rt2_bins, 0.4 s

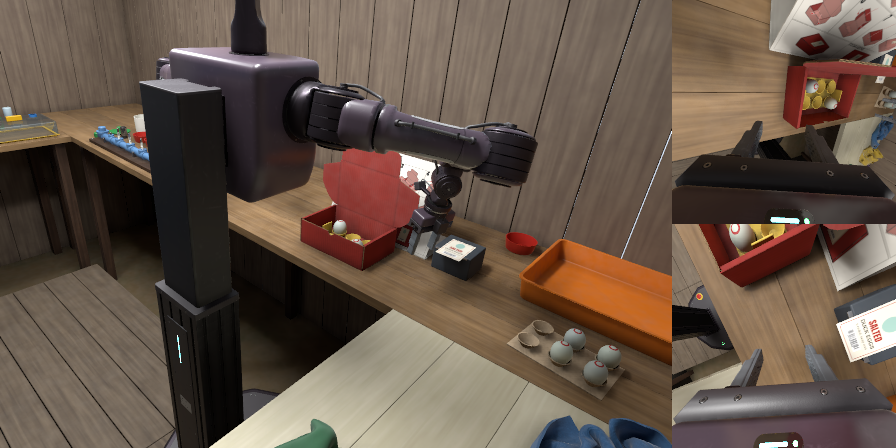R 420 -262 130, 4 20 -98, 95 -31 -2, 60. L 446 271 199, 0 -50 -87, 1 -87 50, 60. Base. Camera -549 -746 698, 70 57 -44, 65 -75 6

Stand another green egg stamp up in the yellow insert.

0 119 31 123 127 127 93 115 128 128 128 128 128 128 115 128 128 128
